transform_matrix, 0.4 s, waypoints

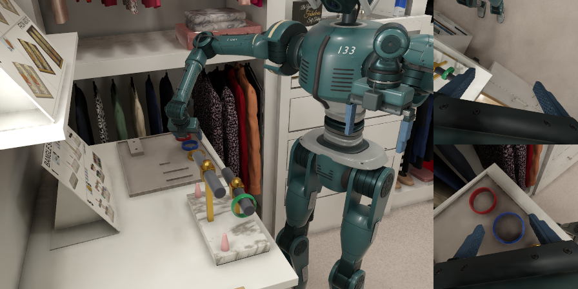R 267 -509 57, -48 -39 -79, -63 78 0, 85. L 308 267 338, 0 0 -100, 0 100 0, 110. Base. Camera 1034 617 710, -56 -69 -46, -77 64 -4
right matrix: -0.609 -0.631 -0.480 0.267 -0.497 0.775 -0.389 -0.509 0.618 0.001 -0.786 0.057; gripper: 0.085
left matrix: -1.000 -0.002 0.000 0.308 -0.002 1.000 -0.001 0.267 0.000 -0.001 -1.000 0.338; gripper: 0.110
base: 0.000 0.000 0.000

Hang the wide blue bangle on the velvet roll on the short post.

right matrix: -0.609 -0.632 -0.479 0.267 -0.498 0.775 -0.389 -0.509 0.617 0.002 -0.787 0.022
left matrix: -1.000 -0.001 0.000 0.308 -0.001 1.000 0.000 0.267 0.000 0.000 -1.000 0.338
